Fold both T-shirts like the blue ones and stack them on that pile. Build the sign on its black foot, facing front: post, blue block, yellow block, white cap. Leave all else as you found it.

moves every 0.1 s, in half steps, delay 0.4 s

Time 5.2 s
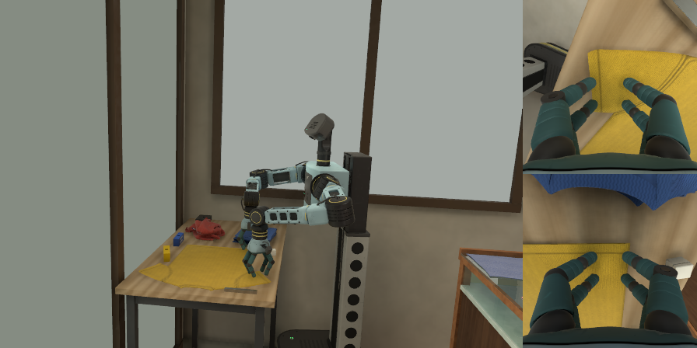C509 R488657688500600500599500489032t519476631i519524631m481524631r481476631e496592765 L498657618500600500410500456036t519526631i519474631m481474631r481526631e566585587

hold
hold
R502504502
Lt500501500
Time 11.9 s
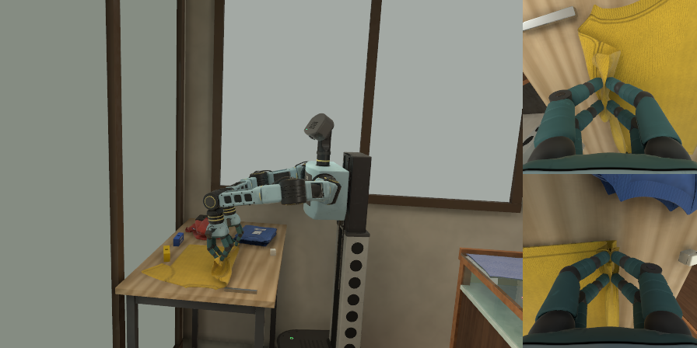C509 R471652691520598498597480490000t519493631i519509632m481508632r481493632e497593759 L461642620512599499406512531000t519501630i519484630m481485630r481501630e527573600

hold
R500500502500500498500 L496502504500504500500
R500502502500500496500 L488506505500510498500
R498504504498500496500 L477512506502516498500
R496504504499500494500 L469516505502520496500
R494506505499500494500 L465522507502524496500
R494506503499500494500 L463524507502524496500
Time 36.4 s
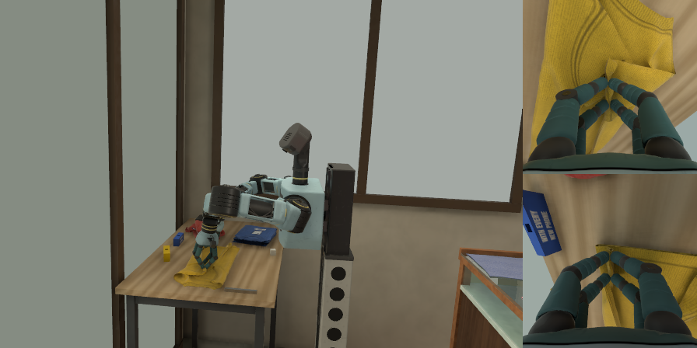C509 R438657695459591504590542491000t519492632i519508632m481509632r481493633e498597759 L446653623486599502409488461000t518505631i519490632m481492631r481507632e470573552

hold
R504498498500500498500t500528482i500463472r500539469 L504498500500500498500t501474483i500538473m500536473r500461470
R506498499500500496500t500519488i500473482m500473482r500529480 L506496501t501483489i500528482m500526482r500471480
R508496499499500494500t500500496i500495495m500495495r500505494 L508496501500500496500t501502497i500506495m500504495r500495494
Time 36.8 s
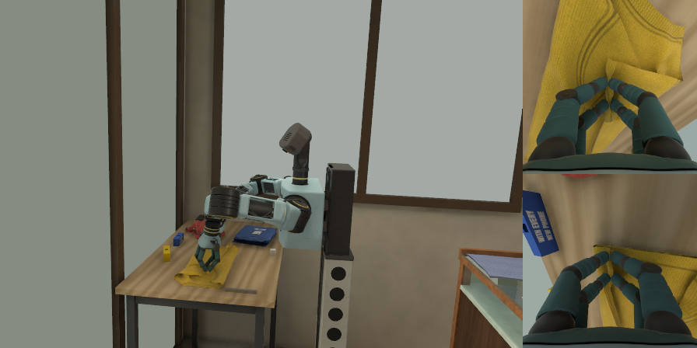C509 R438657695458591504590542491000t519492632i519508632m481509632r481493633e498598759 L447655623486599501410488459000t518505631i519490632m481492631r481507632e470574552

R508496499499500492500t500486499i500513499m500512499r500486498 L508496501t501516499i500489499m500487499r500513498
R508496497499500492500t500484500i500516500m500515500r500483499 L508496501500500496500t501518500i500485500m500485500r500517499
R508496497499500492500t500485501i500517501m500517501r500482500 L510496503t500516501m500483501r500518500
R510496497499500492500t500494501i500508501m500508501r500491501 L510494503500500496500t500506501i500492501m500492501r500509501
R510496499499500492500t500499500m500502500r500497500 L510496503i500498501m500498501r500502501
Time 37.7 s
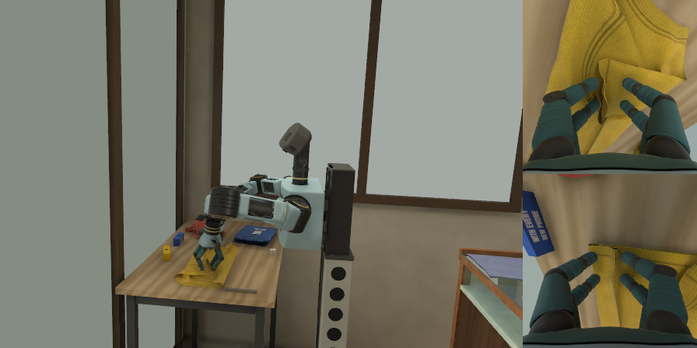C509 R440657695464593503593536490032t519475631i519524631m481524631r481476631e497597759 L449654624489599502409491459032t518524631i519477631m481476631r481524631e470574552

R535494495497502470500 L523492508499502490500
R535490495497504468500 L519488508499506490500
R531484493496508472500e488486495 L512482505499510492500
R529476492496512478500 L508476503501512494500
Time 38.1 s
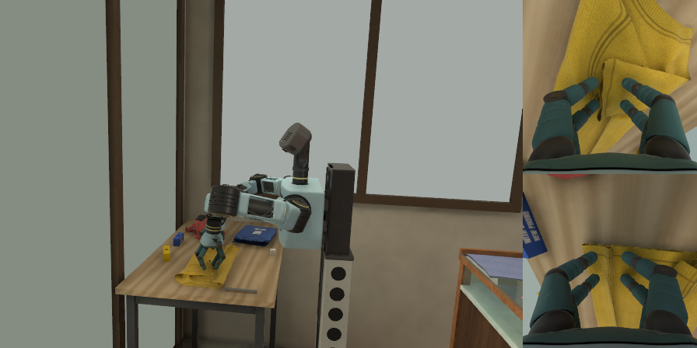C509 R443657695472596503595529490030t519476631i519523631m481523631r481477631e497596759 L451653625492600501409493459031t518523631i519477632m481477631r481523631e469572554

R523470492497514484500 L504472500501514494500
R519464494497514488500 L502468498500514496500
R515462493499512490500 L500468498500512496500
R510460495499510492500 L498468498498510498500
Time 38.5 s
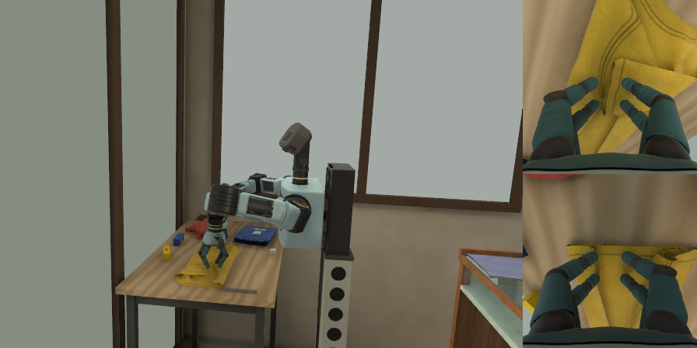C509 R448655694487599502598513487030t519477631i519523631m481523631r481477631e495595758 L454652626497600500408497462030t518523631i519477632m481477631r481523631e469572554

R508460495499510492500 L496468500498510498500
R508460497499510492500 L498468498498510498500
R506462497499510492500 L498470498500510498500
R504464496499508494500 L498472498e504486498
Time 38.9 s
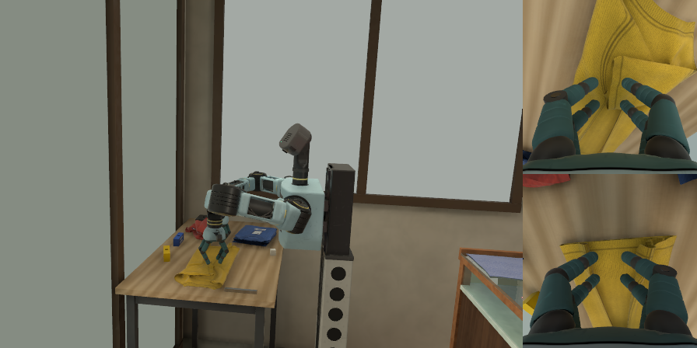C509 R451650693494600501598506480030t519477631i519523631m481523631r481477631e495593757 L454647626499600501405499468030t518523631i519477632m481477631r481523631e470571553

R502472496498506496500 L498476498500506500500
R502478496498504496500 L498480498
R502486498
L500492500500502500500
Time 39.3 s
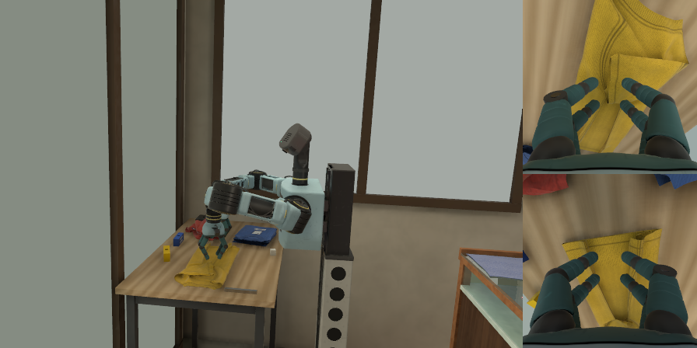C509 R452644693498600501597502475030t519477631i519523631m481523631r481477631e494591757 L453642626500600500404500473030t518523631i519477632m481477631r481523631e471570553

hold
hold
hold
B500499500
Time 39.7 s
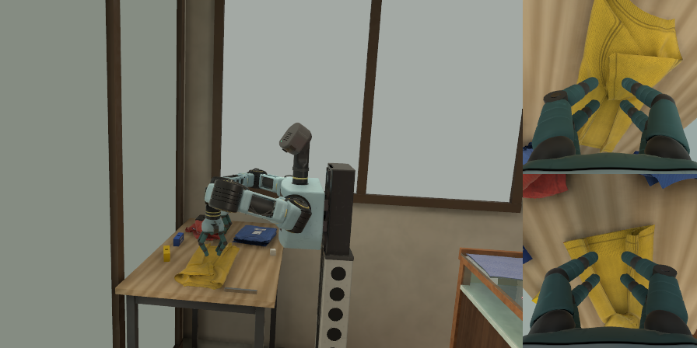C509 R452641692500600500596500473030t519477631i519523631m481523631r481477631e493590756 L453640625500600500403500475030t518523631i519477632m481477631r481523631e471568553

B500491500
B500478500
B500467500
B500468500
B500481500
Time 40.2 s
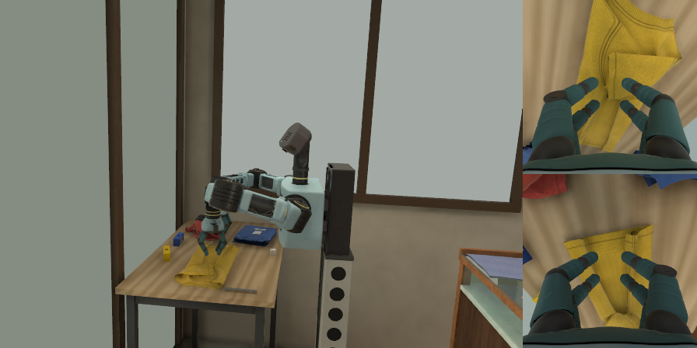C509 R452641692500600500596500473030t519477631i519523631m481523631r481477631e494590757 L453639626500600500403500476030t518523631i519477632m481477631r481523631e471568554

hold
hold
hold
hold
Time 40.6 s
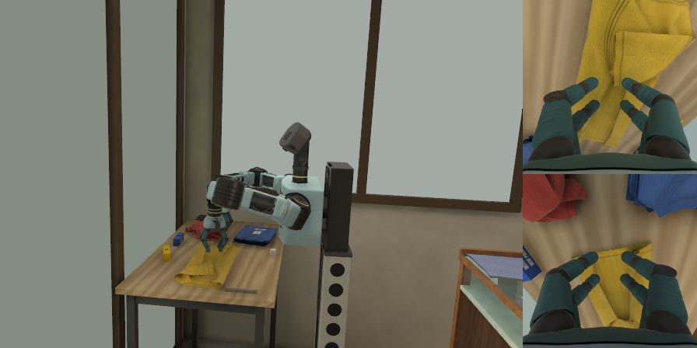C509 R453641706500600499596500473030t519477631i519523631m481523631r481477631e494590769 L454639639500600500403500476030t518523631i519477632m481477631r481523631e472568566

hold
hold
hold
hold
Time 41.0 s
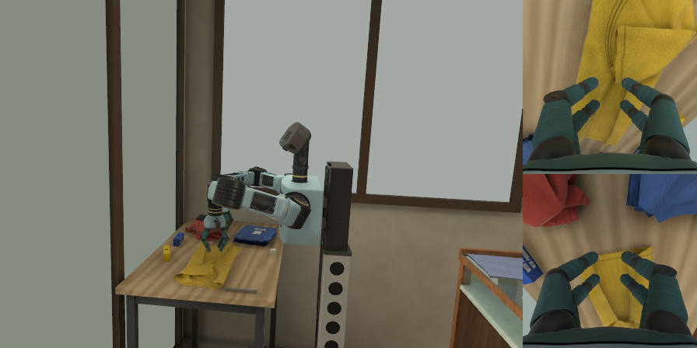C509 R453640703500600500596500473030t519477631i519523631m481523631r481477631e494590768 L453639637500600501403500476030t518523631i519477632m481477631r481523631e472568565

R504498496500506500500i500501500 L496500504500508500500
R510498499500510500500 L491500511500516500500
R514498497500518500500 L482498521500528500500
R518498498500524500500 L476498528500536500500
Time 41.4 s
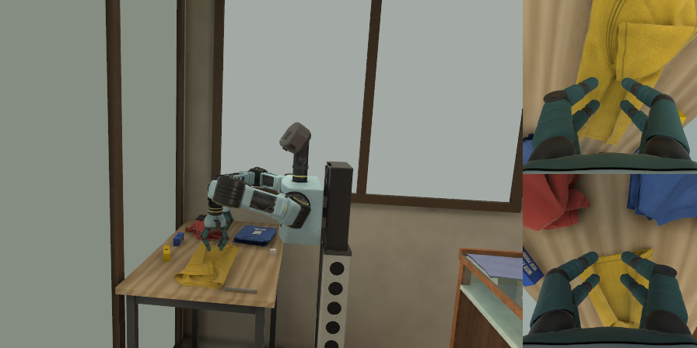C509 R453641705500600500596500473030t519477631i519523631m481523631r481477631e494590769 L453639638500600500403500476030t518523631i519477632m481477631r481523631e472568565

R521498494500528500500 L473498532500542500500
R523500494500530500500 L471500536500544502500
R523500494500530500500 L471500538500546502500
R523500494500530500500 L473500538502546502500
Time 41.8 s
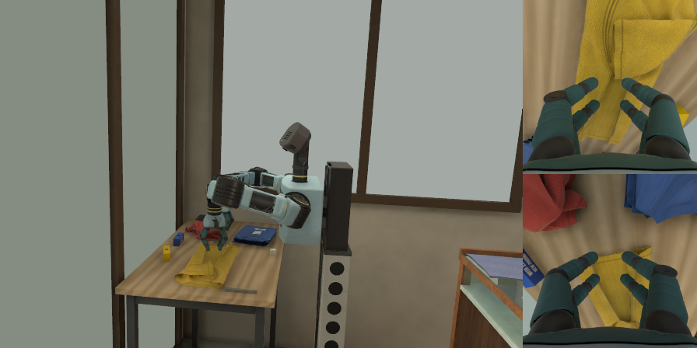C509 R454641704500600500595500467031t519477631i519524631m481523631r481477631e495590769 L452639640501600500401501485030t518523631i519477632m481477631r481523631e470569568

R521498494500532500500 L474498540502546500500
R519498494500532500500 L474498540502546500500
R519498492500532500500 L476498542500546502500
R519498492500530500500 L478500542500546502500
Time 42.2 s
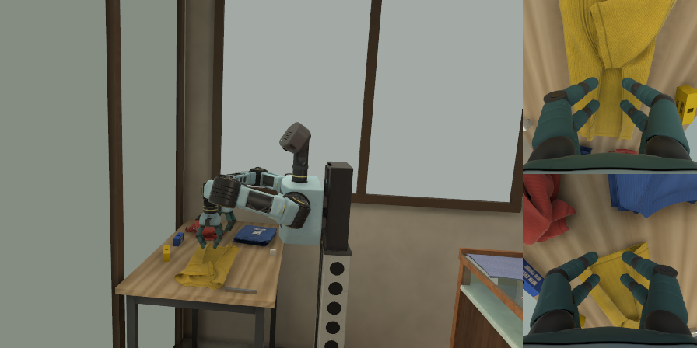C509 R457641704500600500588500453031t519477631i519524631m481523631r481477631e496590770 L447639645500600500400500508030t518523631i519477632m481477631r481523631e467570574

R519498492500530500500 L480500544500546502500
R517500491500530500500 L484500545502546500500
R517500491500530500500 L486500547502546500500
R517500491500530500500 L486498547502546502500
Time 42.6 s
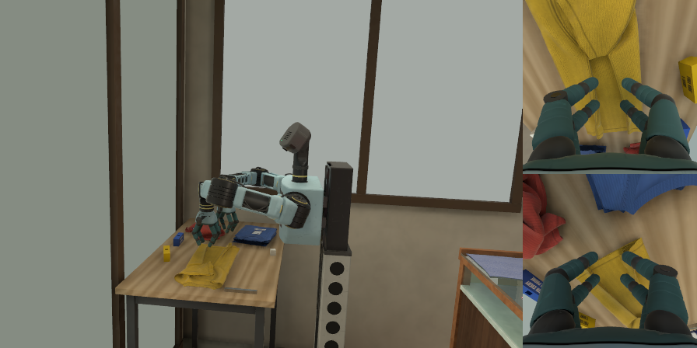C509 R460641703500600500579500439031t519477631i519524631m481523631r481477631e496590770 L443639651501600500405501532030t518523631i519477632m481477631r481523631e465572580

R515498491500532500500 L490498547500546502500
R515498491500532500500 L492498547500546502500
R513500491500532500500e496494496 L494500550500546500500
R513500491500534500500 L496502552502546500500
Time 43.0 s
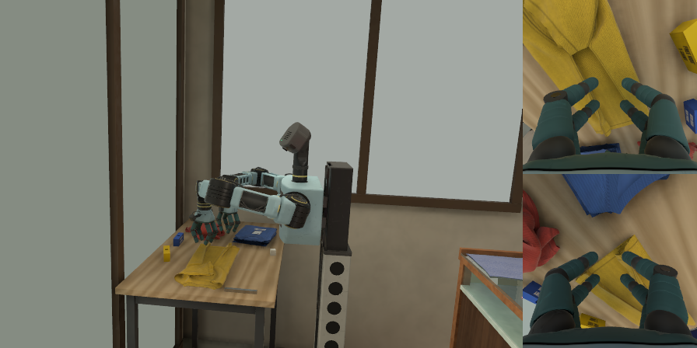C509 R462641702500600500568500427031t519477631i519524631m481523631r481477631e496590770 L440639659501600500416501554030t518523631i519477632m481477631r481523631e463574587

R513502491500536500500 L495502556502546500500
R515502489500536500500 L497504560502546502500
R515504489500536500500 L497506562500544502500
R513506489500536500500 L497508564500544502500
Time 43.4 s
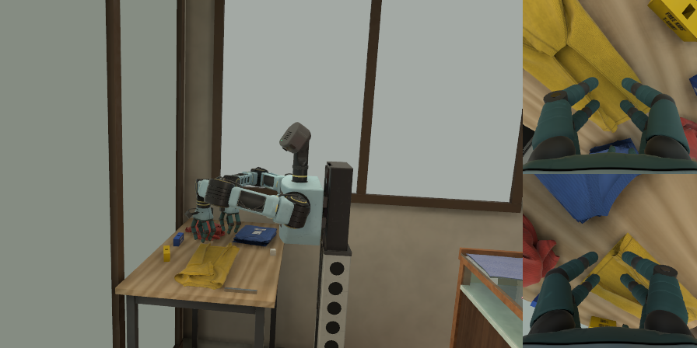C509 R464641700500600500555500416031t519477631i519524631m481523631r481477631e496589770 L438639666500600499432501573030t518523631i519477632m481477631r481523631e462575595

R513510489500536500500 L496512566500546500500
R511512489500538500500 L496514566502546500500
R509514487500538500500 L499516564502546500500
R509514487500538500500 L499518560502546502500
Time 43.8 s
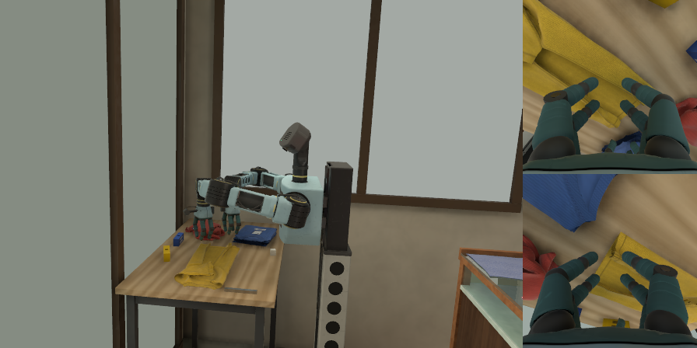C509 R466641699500600500538500407031t519477631i519524631m481523631r481477631e495589769 L437640676500600500452500588030t518523631i519477632m481477631r481523631e462578605

R507518485500536500500 L499520558502546502500
R507522487500536500500 L499526554502546502500
R505534486500534500500 L502536548502542502500
R503544488500530500500 L503546538500538502500
